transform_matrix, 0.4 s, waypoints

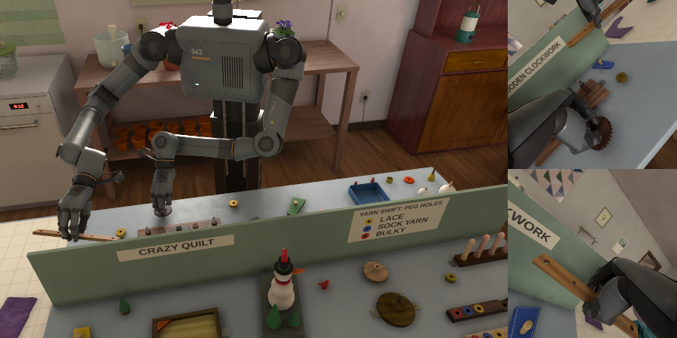R 639 -279 149, 51 3 -86, 86 8 51, 20, tips 17 29 123, 25 65 124, 6 65 125, -13 42 57. L 377 -153 43, 0 -1 -100, -98 -19 0, 9, tips 17 -32 123, 25 -58 124, 6 -56 124, -14 -43 56. Base. Camera 1245 339 913, -79 -15 -60, -20 98 1
right matrix: -0.079 0.859 0.505 0.639 0.997 0.076 0.026 -0.279 -0.016 0.505 -0.863 0.149; gripper: 0.020; thumb: 0.017 0.029 0.123; index: 0.025 0.065 0.124; middle: 0.006 0.065 0.125; ring: -0.013 0.042 0.057
left matrix: 0.193 -0.981 0.004 0.377 -0.981 -0.193 -0.006 -0.153 0.007 -0.003 -1.000 0.043; gripper: 0.009; thumb: 0.017 -0.032 0.123; index: 0.025 -0.058 0.124; middle: 0.006 -0.056 0.124; ring: -0.014 -0.043 0.056
base: 0.000 0.000 0.000

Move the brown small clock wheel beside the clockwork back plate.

right matrix: -0.079 0.859 0.505 0.639 0.997 0.076 0.026 -0.279 -0.016 0.506 -0.863 0.149; gripper: 0.005; thumb: 0.019 0.050 0.116; index: 0.024 0.054 0.121; middle: 0.006 0.053 0.120
left matrix: 0.193 -0.981 0.004 0.377 -0.981 -0.193 -0.006 -0.153 0.007 -0.002 -1.000 0.043; gripper: 0.011; thumb: 0.017 -0.031 0.123; index: 0.025 -0.060 0.124; middle: 0.006 -0.057 0.124; ring: -0.013 -0.043 0.056
